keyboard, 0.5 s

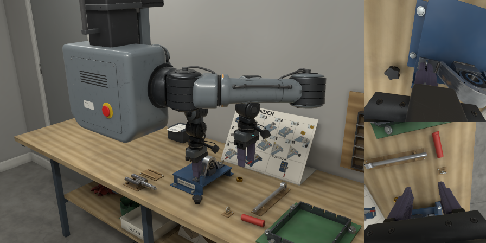R 221 609 1252, 0 100 0, -66 0 -75, 52. L 39 743 1410, 0 100 0, 63 0 78, 2. Base. Camera 818, -1 34 94, 100 3 0

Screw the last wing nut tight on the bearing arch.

L> e64 x2
